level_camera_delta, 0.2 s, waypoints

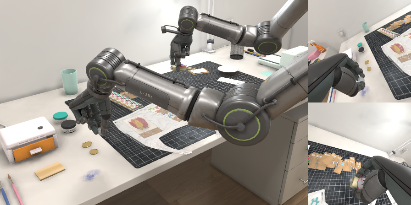R 91 474 1334, -1 99 -12, -15 12 98, 28, tips 19 29 148, 28 74 148, 8 75 149, -12 49 67, -26 49 61. L -166 467 784, 9 100 1, 72 -6 -69, 8, tips 18 -43 147, 28 -68 149, 8 -68 149, -12 -51 67, -26 -49 61. Camera 611, -1 44 90, 100 2 0

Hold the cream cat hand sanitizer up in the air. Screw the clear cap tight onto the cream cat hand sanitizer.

R458482451485481503485t500521495i499492497m499488495r499502499l500500500 L492463493501477494492t503481493i498511496m500509496r500500500l500500500
